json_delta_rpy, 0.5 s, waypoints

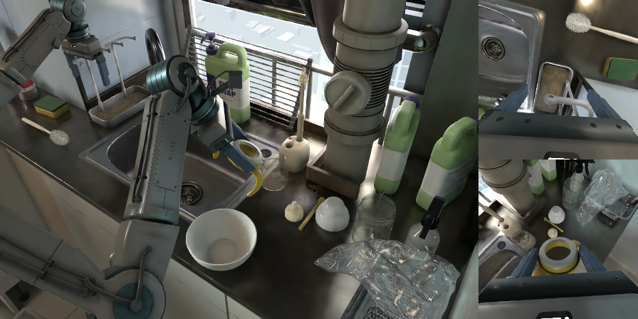R 529 -537 226, 29 -49 -82, -83 -56 3, 76. L 704 77 161, 0 0 -100, 0 100 0, 110. Camera -9 -841 744, 65 39 -66, 48 -88 -4

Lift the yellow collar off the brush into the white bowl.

{"right": {"position": {"x": -69.2, "y": -4.7, "z": -81.2}, "rotation": {"roll": 12.4, "pitch": 8.0, "yaw": 4.4}, "grip": 0.66}, "left": {"position": {"x": 0.2, "y": 0.2, "z": -0.1}, "rotation": {"roll": 0.0, "pitch": -0.1, "yaw": 0.0}}}
